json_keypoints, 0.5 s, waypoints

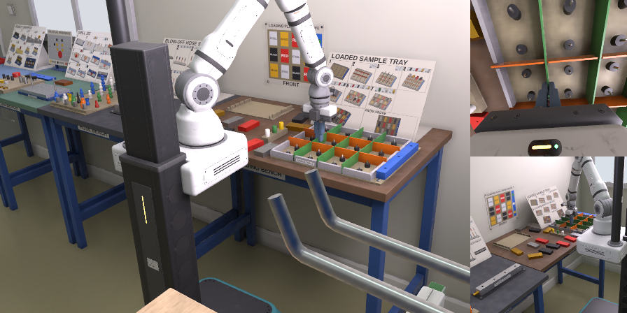R 438 -214 39, 0 1 -100, -3 -100 -1, 2. Base. Camera -989 -978 673, 71 58 -40, 61 -79 -6
{"arm": {"points": [438.1, -214.8, 159.1, 438.7, -202.9, 39.1, 438.0, -225.1, 39.0]}, "base": [0.0, 0.0, 0.000]}

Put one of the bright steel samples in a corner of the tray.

{"arm": {"points": [438.0, -214.9, 158.8, 439.5, -177.1, 39.1, 437.2, -250.9, 38.6]}, "base": [-0.2, 0.0, 0.000]}
